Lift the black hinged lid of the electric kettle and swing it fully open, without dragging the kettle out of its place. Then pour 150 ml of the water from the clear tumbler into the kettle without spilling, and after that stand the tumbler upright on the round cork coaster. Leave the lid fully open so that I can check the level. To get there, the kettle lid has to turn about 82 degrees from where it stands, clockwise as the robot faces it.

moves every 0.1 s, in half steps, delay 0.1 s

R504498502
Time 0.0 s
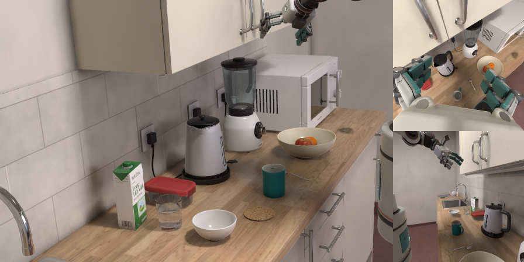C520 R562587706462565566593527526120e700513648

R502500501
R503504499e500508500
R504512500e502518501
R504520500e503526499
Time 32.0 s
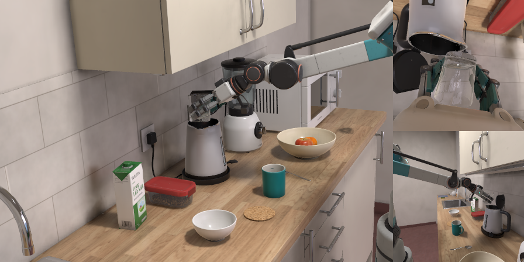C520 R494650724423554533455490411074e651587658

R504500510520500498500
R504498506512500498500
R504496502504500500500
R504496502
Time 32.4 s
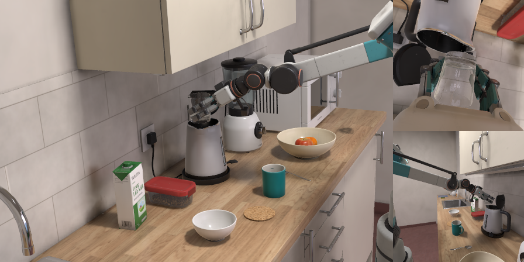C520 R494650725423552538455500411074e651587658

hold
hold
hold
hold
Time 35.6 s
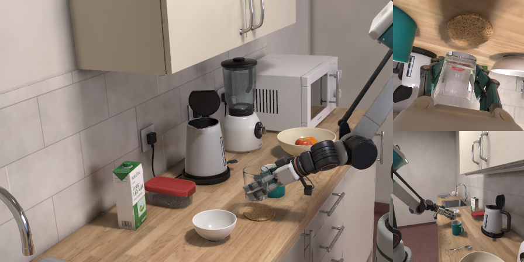C520 R536696655423551539455500411074e664587655

R508506492
hold
hold
hold
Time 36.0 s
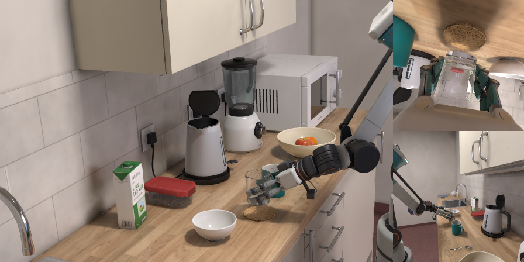C520 R537697654424552539455500411074e663587654

R502500501
R502508501
R500518500
R500524500
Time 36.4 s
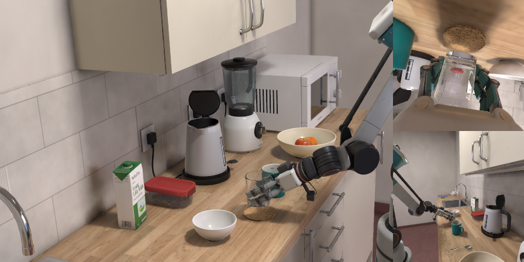C520 R537700654423551539455500411074e659587653

R502526501
R504524502
R504518502
R502510501
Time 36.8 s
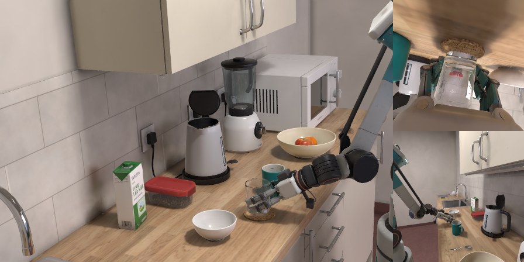C520 R536706654423551539455500411074e650588650

R503504499
R504502500
hold
R502496501
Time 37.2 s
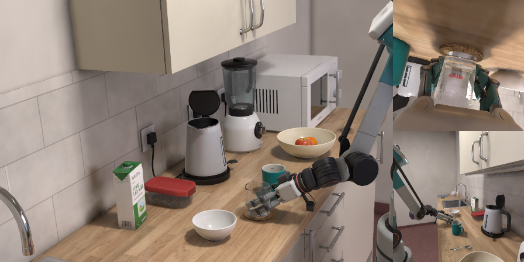C520 R536707653423552539455500411074e648588650

hold
hold
R502498501500500500517
hold
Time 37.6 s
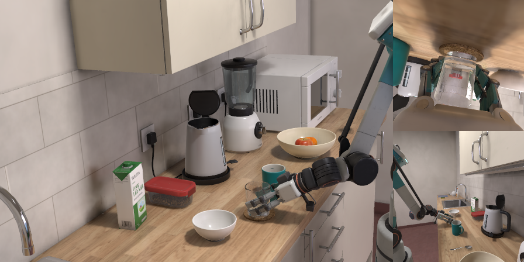C520 R536707654424552539455500411074e648588650

hold
hold
hold
R504496502
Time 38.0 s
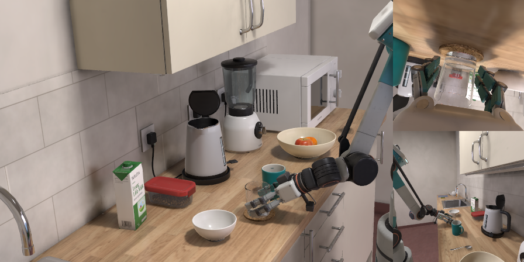C520 R536707654424552539455500411092e648588650

hold
hold
hold
hold
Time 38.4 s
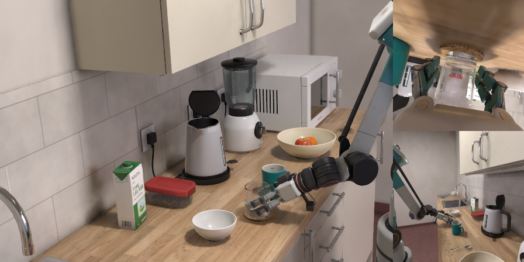C520 R536707654424552539455500411092e648588650

R504494500
R510484496
R518474493
R526462489
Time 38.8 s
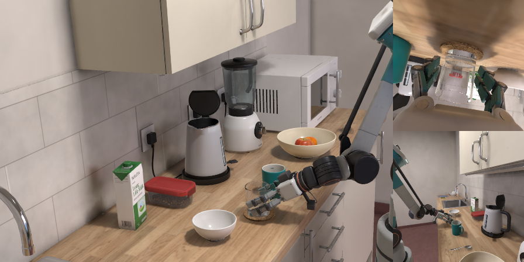C520 R538705653424552539455500411092e654587651

R532452485500500500504
R537444483
R540438482500500500511
R543432481
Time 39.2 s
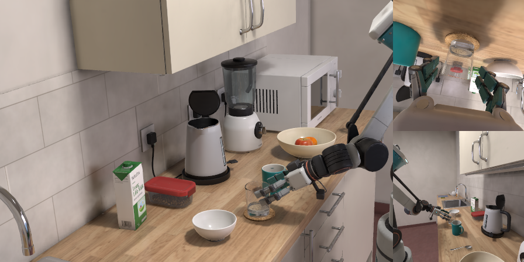C520 R546693649424553539454500411103e675588660

R546428478501500503512
R549430477
R546436478499500502508
R535454484
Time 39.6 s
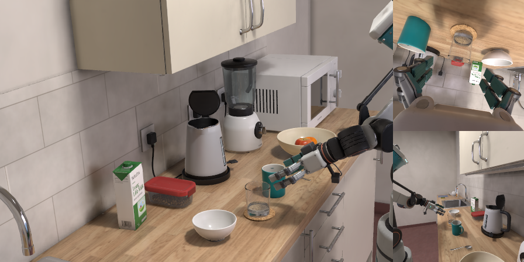C520 R556678644424552539454500411120e695595674

R524472490
R511486494
R505494498
hold
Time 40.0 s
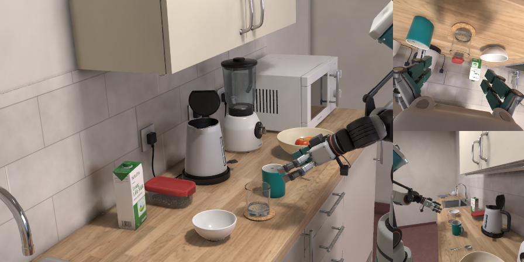C520 R559675642424552539454500411120e698597679

hold
hold
hold
hold
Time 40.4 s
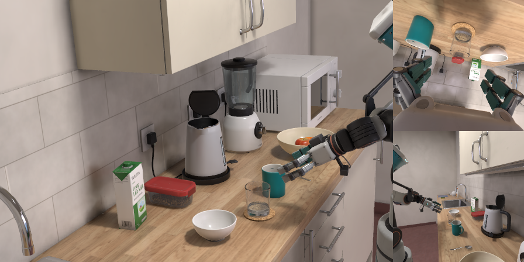C520 R559675642424552539454500411120e698597679

hold
hold
hold
hold
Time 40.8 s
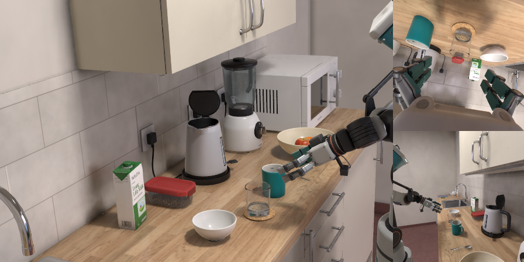C520 R559675642424552539454500411120e698597679

hold
hold
hold
hold
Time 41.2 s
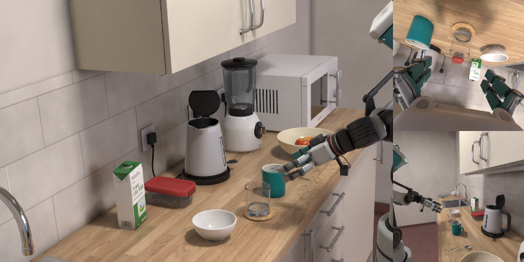C520 R559675642424552539454500411120e698597679

hold
hold
hold
hold
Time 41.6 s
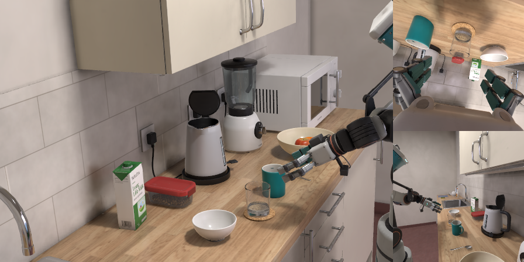C520 R559675642424552539454500411120e698597679

done
